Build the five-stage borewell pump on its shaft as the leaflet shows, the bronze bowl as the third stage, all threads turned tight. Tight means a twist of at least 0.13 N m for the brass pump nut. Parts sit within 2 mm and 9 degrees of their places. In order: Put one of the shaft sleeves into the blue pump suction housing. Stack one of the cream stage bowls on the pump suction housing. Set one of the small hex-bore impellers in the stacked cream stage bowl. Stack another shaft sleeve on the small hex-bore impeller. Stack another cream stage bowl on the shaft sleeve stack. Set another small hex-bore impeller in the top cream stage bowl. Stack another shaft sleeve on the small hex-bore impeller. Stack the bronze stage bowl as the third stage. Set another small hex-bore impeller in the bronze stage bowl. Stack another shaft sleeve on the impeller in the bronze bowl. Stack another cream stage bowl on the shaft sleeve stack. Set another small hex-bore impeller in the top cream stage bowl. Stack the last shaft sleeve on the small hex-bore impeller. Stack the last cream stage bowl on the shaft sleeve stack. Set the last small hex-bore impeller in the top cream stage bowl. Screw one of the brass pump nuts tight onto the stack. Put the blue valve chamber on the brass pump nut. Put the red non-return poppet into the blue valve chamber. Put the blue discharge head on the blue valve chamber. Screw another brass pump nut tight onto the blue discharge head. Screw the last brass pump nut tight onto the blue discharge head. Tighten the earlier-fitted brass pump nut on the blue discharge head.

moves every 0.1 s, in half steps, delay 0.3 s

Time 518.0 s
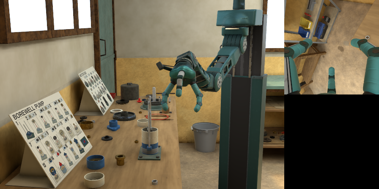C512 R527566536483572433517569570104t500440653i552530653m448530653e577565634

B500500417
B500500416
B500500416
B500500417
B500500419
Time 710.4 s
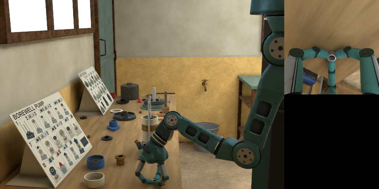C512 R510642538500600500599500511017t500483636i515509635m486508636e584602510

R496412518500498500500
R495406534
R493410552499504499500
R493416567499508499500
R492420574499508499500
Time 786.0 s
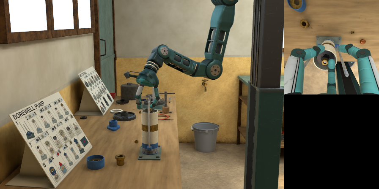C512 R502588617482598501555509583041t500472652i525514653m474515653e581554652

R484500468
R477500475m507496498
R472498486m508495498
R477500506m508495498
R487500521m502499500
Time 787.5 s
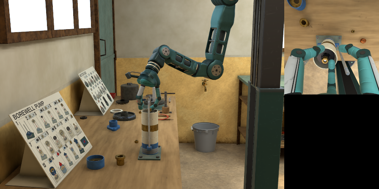C512 R503588616482598501555509583042t500472652i525514653m473516654e582554652

R477500475m507496498
R472500486m508495498
R477500506m508495498
R487500521m502499500
R500498531m499501500
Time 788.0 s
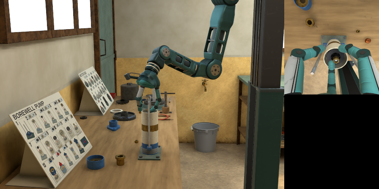C512 R501588609483598501555509583043t500472652i525514653m471517654e578553649

R510500538
R519504538m494504502
R521506530m491505503
R526506511m491505503
R527502493
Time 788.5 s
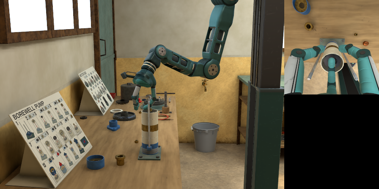C512 R498588613482598501555509583035t500472652i525514653m482510650e577553650

R525500477m499500500
R521500470m502499500
R513500482
hold
R500500500
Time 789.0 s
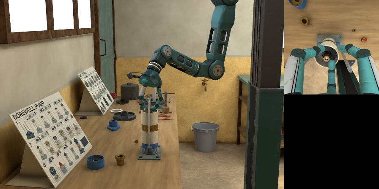C512 R505588615482598501555509583042t500472652i525514653m473516653e583554652

hold
hold
hold
R489500500
R479500499
R477500489
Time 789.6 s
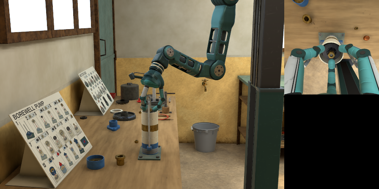C512 R506588612482598501555509583041t500472652i525514653m475514653e583555652

R477500478
R473500479m504497498
R472500489m506496498
R477500506m507496498
R489500520
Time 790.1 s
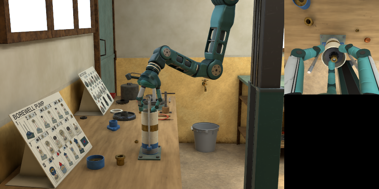C512 R503589610483598501555509583044t500472652i525514653m471517654e579554650

R502500530m501500500
R512502540
R519504538m494503502
R523506531m492505503
R526504511m491505503
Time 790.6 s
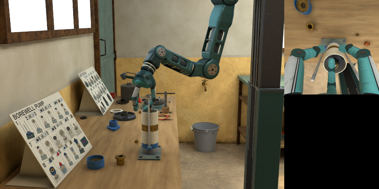C512 R498588611482598501555509583036t500472652i525514653m481511650e576553649

R524500493
R511500477m499500500
R497500469
R490500468m502499500
R484500468m504497499
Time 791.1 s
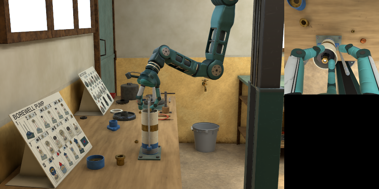C512 R503588617482598501555509583041t500472652i525514653m475515653e582554652

R477500475m507496498
R472500486m508495498
R477500506m508496498
R489498523m502499500
R500498531m499501500
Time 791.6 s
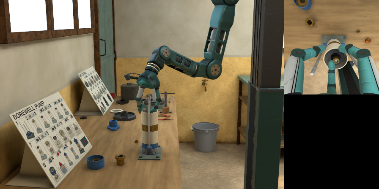C512 R501589609483598501555509583043t500472652i525514653m471517653e578553649

R510502538
R519506535m493504502
R523506528m491505503
R526504511m490506504
R523500494
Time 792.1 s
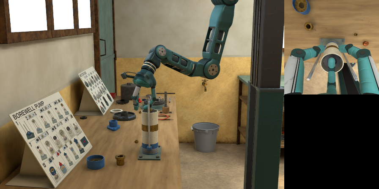C512 R498588613482598501555509583035t500472652i525514653m482510650e577553650

R511500477m501500500
R497500469
R490500468
R483500469m505497499
R476500476m507496498
